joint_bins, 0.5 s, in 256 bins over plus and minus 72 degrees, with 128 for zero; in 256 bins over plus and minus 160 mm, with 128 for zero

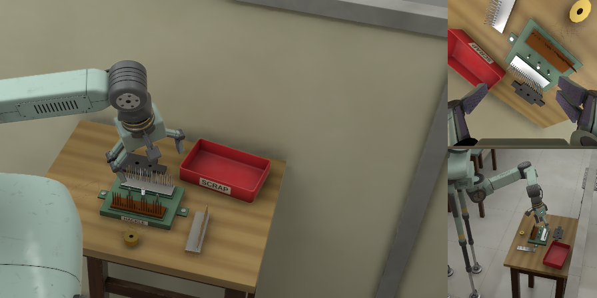R joints -22 102 73 111 87 91 71, 636 -300 97, 25 -18 -95, -27 93 -24, 119. Torso joints 529. Base. Camera -457 -253 1065, 75 -13 -65, -12 -99 7

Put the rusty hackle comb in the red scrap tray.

131 130 131 124 105 141 184 251 128 128 128 128
